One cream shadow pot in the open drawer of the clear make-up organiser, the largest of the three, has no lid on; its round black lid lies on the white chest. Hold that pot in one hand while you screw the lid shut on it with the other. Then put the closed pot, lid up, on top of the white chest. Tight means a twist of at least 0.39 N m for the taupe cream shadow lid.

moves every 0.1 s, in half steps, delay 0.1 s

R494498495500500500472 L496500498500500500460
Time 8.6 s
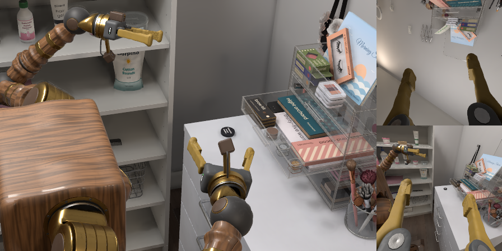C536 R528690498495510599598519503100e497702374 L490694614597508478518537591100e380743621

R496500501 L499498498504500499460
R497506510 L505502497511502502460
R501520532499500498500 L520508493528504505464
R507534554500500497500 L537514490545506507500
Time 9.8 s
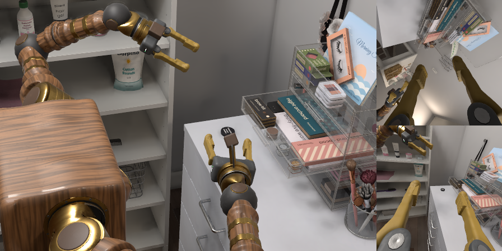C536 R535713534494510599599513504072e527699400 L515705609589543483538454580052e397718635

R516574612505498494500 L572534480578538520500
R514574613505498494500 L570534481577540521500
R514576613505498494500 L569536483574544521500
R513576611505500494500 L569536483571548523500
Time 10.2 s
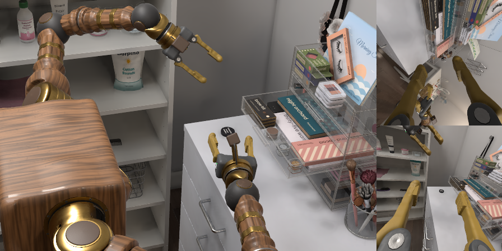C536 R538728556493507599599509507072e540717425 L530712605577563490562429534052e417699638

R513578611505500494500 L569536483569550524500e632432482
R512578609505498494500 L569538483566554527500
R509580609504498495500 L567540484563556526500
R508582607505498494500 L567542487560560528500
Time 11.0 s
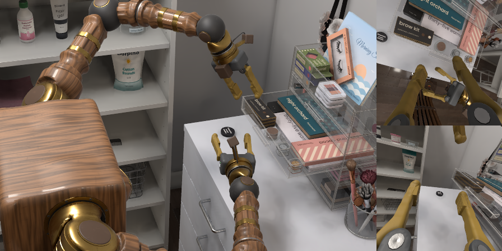C536 R542755593489502599599502511072e536745460 L553726601549587501571460442052e450684629

R496572580503500498500 L557552494541568532500
R494562563 L555556495535566532500
R494546546 L549558497529554526500
R494530529 L543556499521542519500
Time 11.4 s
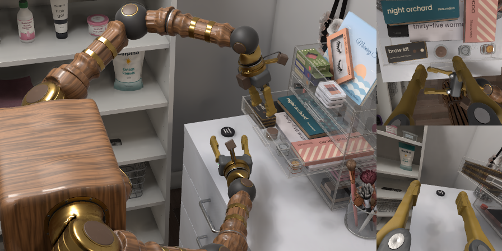C536 R542767607488500599599501512072e524754478 L564736601532595506546490412052e468684619

R495514513 L532546499513526511500
L520532500
L508518501503504500500
L501506502
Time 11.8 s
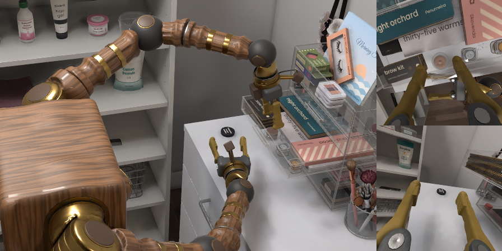C536 R542771610489500599599501511072e520755484 L571744601526596508532500405052e479688612

hold
hold
hold
hold
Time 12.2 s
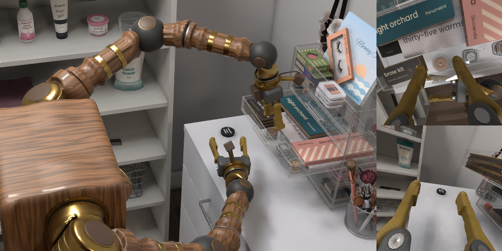C536 R542771610489500599599501511072e520755484 L571744601526596509532500405052e479689612

hold
R494494495 L492496499
hold
hold
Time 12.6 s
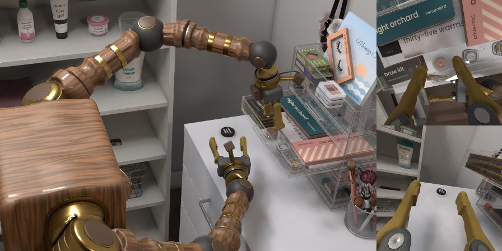C536 R542771610489500599599501511072e520755484 L571744601526596509532500405052e479688612

hold
hold
L496506498
L498514497
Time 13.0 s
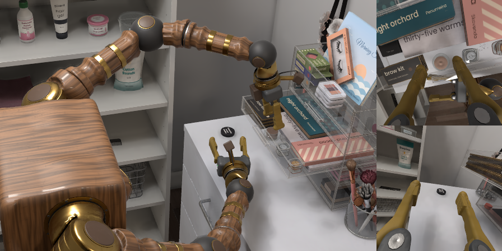C536 R542771610489500599599501511072e520755484 L571744601526596509532500405052e479688612

L498532494
L498544494
L497550495500498500500
L496544498
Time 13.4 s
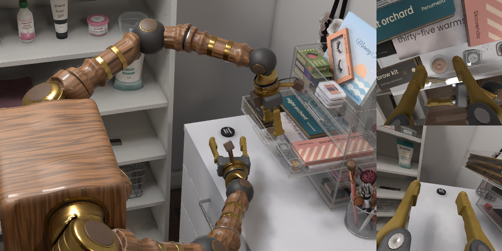C536 R542771610489500599599501511072e520755484 L571750600526596509532500405052e480690612

L496532498
L496520498
hold
L494502499
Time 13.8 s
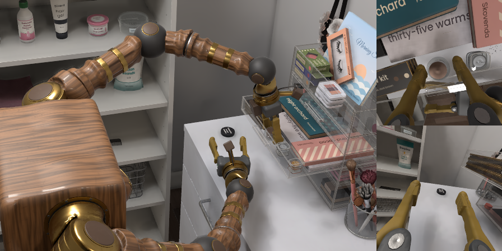C536 R541771610489500599599501511072e520755484 L572756600526596509533500405052e481693613

hold
hold
L494498499500500500460
L494498499500500500460
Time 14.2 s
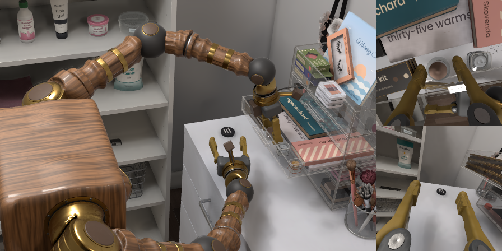C536 R541771610489500599599501511072e520755484 L572756600526596509533500405052e480693613

L494498499500500500460
L496498498500500500490
L496494498502500499490
L496488498502500499490
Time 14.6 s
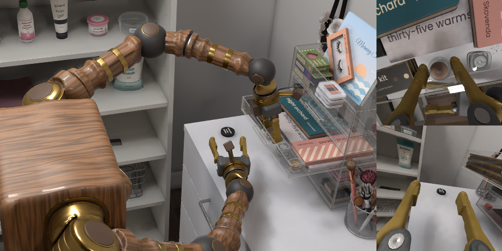C536 R541771610489500599599501511072e520755484 L572756600526596509533500405043e480693613

L497470500
L497450500
L496430501
L488418501500502500500
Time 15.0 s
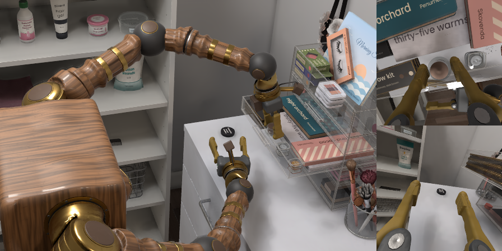C536 R542771610489500599599501511072e520755484 L572749600526596509532500405043e480690612

L469420505500504500500
L441436508500508500500
L413460513500510500500
L388482519500512500500
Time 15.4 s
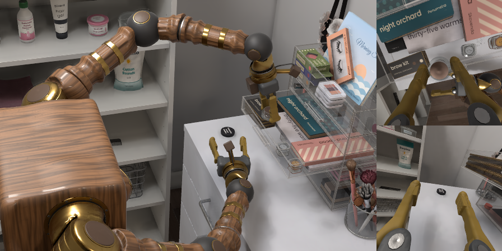C536 R542771610489500599599501511072e520755484 L566738601527596509529500404043e476686614

L381506519498514501500
L391530517500516503500
L418558512500516503500
L447586506500516503500
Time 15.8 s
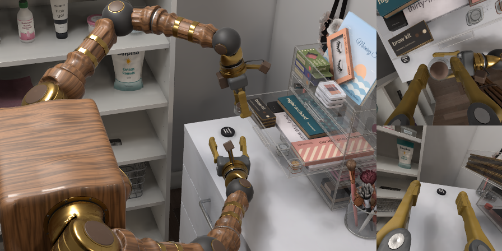C536 R541771610489500599599501511072e520755484 L546741605528596506520500402043e456687628

L471604504500514503500
L486608500498512501500
L493596500500508500500
L496578498
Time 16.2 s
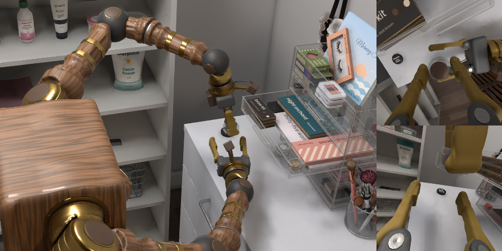C536 R542771610489500599599501511072e520755484 L543758605527596503513500401043e455693630

L496554498
L495534496
L494518499
hold
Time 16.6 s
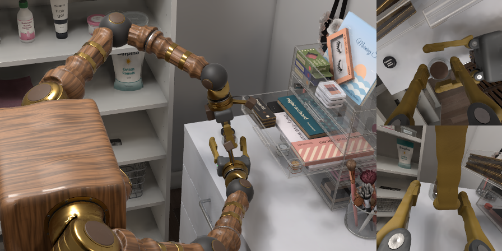C536 R542771610489500599599501511072e520755484 L543768605528596503512500401043e456697631

hold
hold
R495496496500500497460
R495496496500500497460
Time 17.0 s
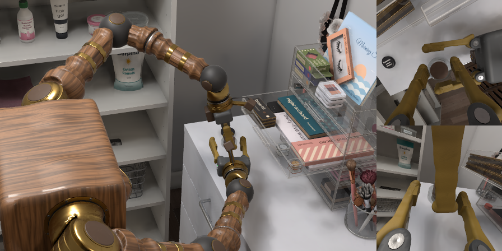C536 R541771610489500599599501511072e520755484 L543768605528596503512500401043e456697631

R495496496500500500460
R497496495500500500460
R494494495500500500490
R494494495500500500490
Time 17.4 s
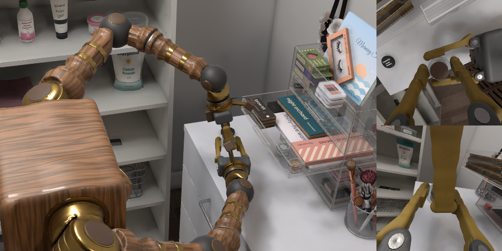C536 R542771610489500599599500511038e520755484 L543768605527596503512500401043e456697631

R494494495500500500490
hold
hold
hold
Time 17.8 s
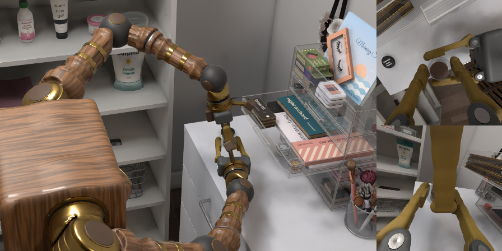C536 R542771610489500599599500511038e520755484 L543768605527596503512500401043e456697631

hold
L497498500500500500521
hold
R494496495
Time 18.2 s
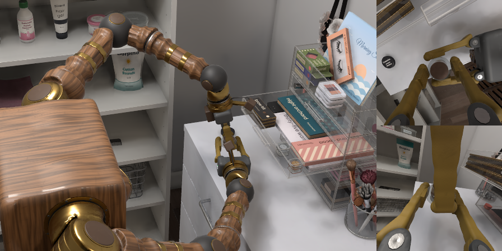C536 R542771610489500599599500511038e520755484 L543768605527596503512500401049e456697631

hold
hold
hold
L496494498
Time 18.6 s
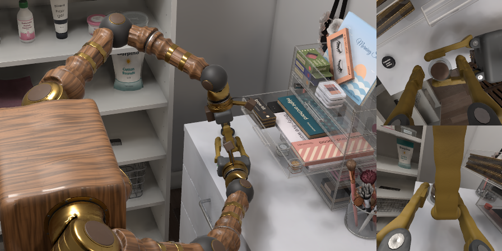C536 R542771610489500599599500511038e520755484 L543768605527596503512500401064e456697631

L496486498
L496472501
L494454505500498500500
L488448521500492503500
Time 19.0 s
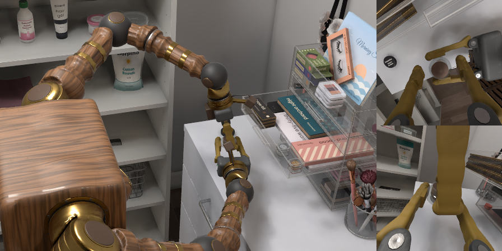C536 R542771610489500599599500511038e520755484 L543765605527596503512500401064e456696631

L480448544497484507500
L469464574495474511500
L461478600493464515500
L458496616491456519500
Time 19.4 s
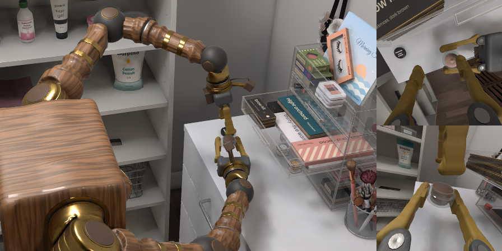C536 R542771610489500599599500511038e520755484 L540757614523597504522499403064e452694632

L463508623491452521500e522522496
L477524620491452521500e548528488
L497542613492452520500
L515560600494456519500
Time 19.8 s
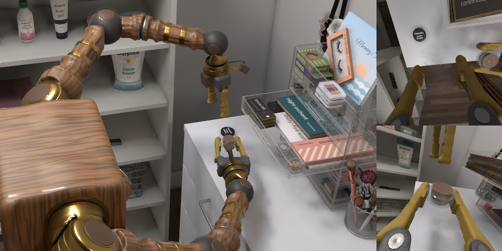C536 R542771610489500599599500511038e520755484 L535759636510599502549497413064e449696633

L528576583496464515500
L533588560498474511500
L536596536499486506500
L530594518501494502500
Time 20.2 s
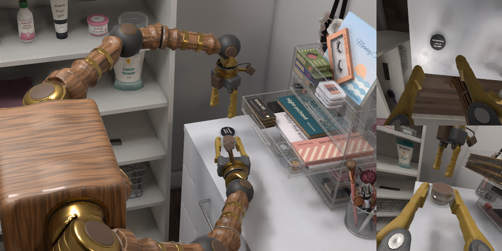C536 R542771610489500599599500511038e520755484 L540773650500600499566500425064e463703629

L521586502
L509568496
R494494495 L499546491
L493524493
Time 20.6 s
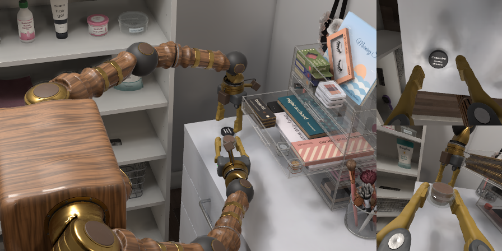C536 R542771610489500599599500511038e520755484 L545787653499600499567500426064e474713622

L490508493
hold
hold
hold
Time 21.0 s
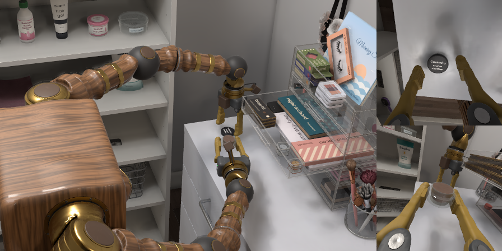C536 R541771610489500599599500511038e520755484 L546790653500600499567500426064e475716622

hold
L486498490
L484502492
L481506491
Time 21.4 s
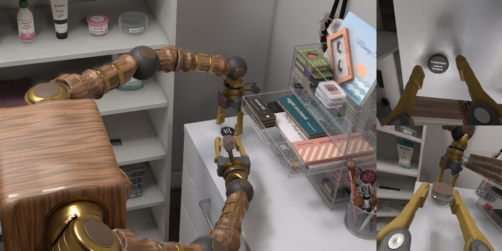C536 R541771610489500599599500511038e520755484 L546790653500600500567500426064e475716622

L483508493
L483508493
L484506492
L486506490
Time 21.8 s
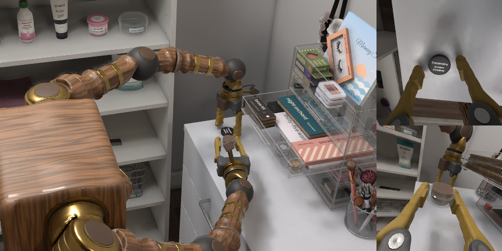C536 R541771610489500599599500511038e520755484 L545792653500600500567500426064e474717622

L487506492
L489508491
L489508491
L487506492
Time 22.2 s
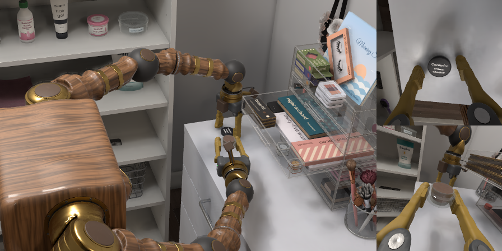C536 R541771610489500599599500511038e520755484 L545794653500600500567500426064e475718622

L486494490
hold
hold
hold
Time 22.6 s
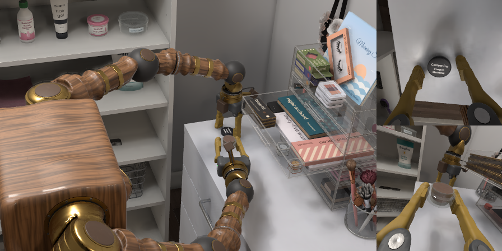C536 R541771610489500599599500511038e520756484 L545794653500600500567500426064e474718622

hold
L489496491
L489496491500500500460
L489496491500500500460
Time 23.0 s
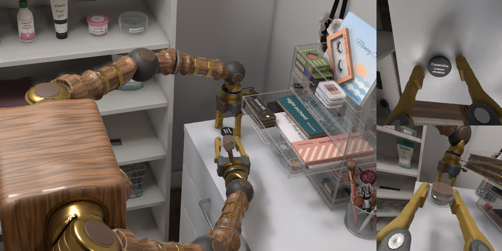C536 R541771610489500599599500511038e520755484 L545794653500600500567500426064e474718622

L487496492500500500460
L487496492500500500460
L486496490500500500490
L486496490500500500490
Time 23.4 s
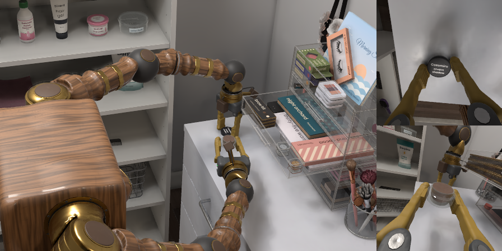C536 R541771610489500599599500511038e520755484 L545794653500600499568499426043e475718622

L486494490501500502490
L487488492
L486476490502496499500
L481448491502478499500
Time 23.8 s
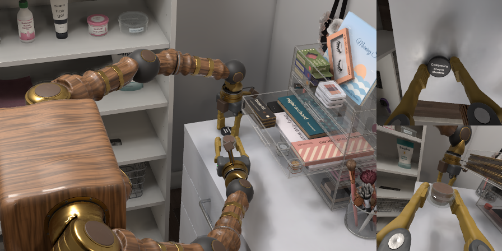C536 R542771610489500599599500511038e520756484 L545793653499600499568500427043e475717622

L472424488502454499500
L460400479500424500500
L452392471500400500500
L453398465498382501500
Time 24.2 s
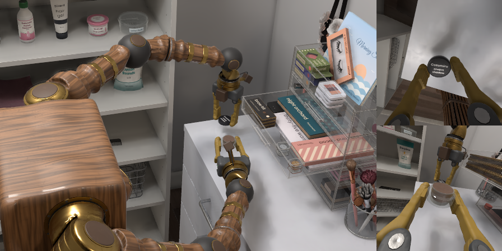C536 R542771610489500599599500511038e520755484 L541780652501600501588499452043e468710626

L458414461498374501500
L467436457498370501500
L473452453498368501500
L478462449498368501500
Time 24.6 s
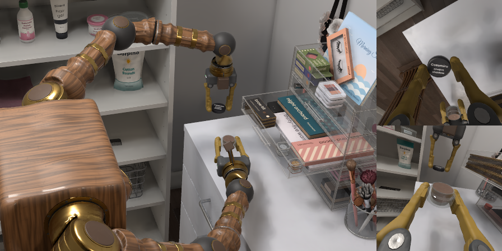C536 R541771610489500599599500511038e520756484 L535766645501600501597499525043e458699631

L480466448498368501500
L483470446498370501500
L489474447497368500500
L496480446497368500500
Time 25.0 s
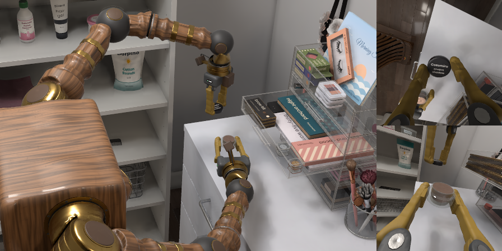C536 R541771610489500599599500511038e520756484 L533761636500600500550499587043e454693631

L503488446500368500500
L510494446500368500500
L513496446500370500500
L513496446497370500500
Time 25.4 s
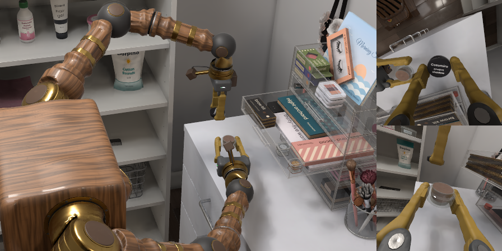C536 R541771610489500599599500511038e520755484 L535759627500600501473500596043e455689629

L513496446499370498500
L513496446500368500500
L513498446500368500500
L515496445500368500500
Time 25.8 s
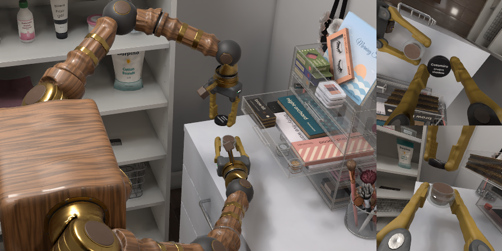C536 R541771610489500599599500511038e520755484 L538759618500600500413500548043e460684625

L514498448499370498500
L513498449499376498500
L512502455499388498500
L507508465498412501500
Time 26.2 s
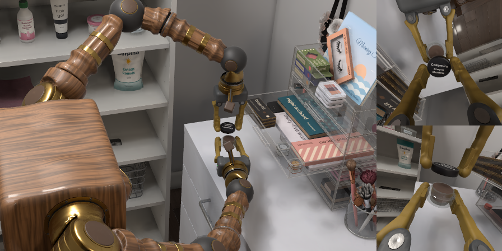C536 R541771610489500599599500511038e520755484 L541759609501600500404501474043e465679619

L505514477498440501500
L501514487500468500500
L497512495
L494506499
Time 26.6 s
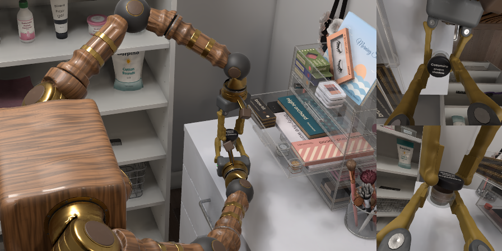C536 R541771610489500599599500511038e520755484 L542761605500600500418500442043e469677615

L494502499
hold
hold
hold
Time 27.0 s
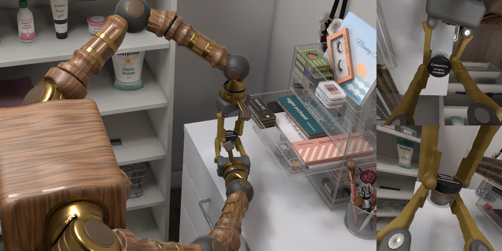C536 R541771610489500599599500511038e520755484 L542762605500600500419500442043e469677615

hold
L496500501
L496504501
L496506501500498500500
L494508499
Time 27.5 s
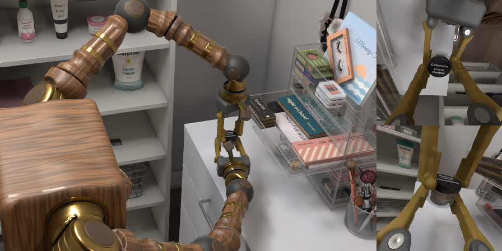C536 R541771610489500599599500511038e520755484 L542763605500600500419500442043e469677615

L494506499
L494506499
L494508499
R495496496 L496498498
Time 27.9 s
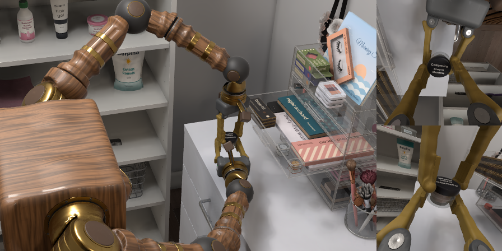C536 R541771610489500599599500511038e520756484 L542764605500600500419500441043e469678615

L494496499
hold
L494498499
hold
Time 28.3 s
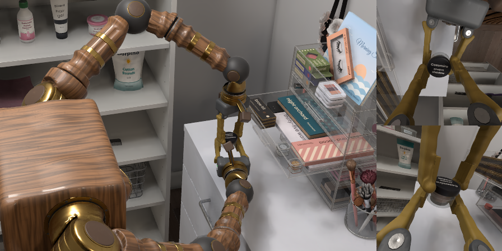C536 R541771610489500599599500511038e520756484 L542764605500600500419500441043e469678615

hold
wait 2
L494498502
L491498501
hold
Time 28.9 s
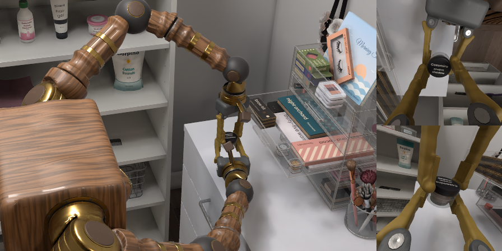C536 R541771610489500599599500511038e520756484 L542764605500600500419500441043e469678615

L494502499
L497504500
L497508500
L496506501
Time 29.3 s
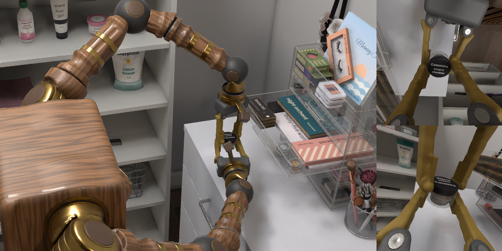C536 R541771610489500599599500511038e520756484 L542764605500600500419500441043e469678615

L494506499
L494508499
R495496496 L496498498
R495494496
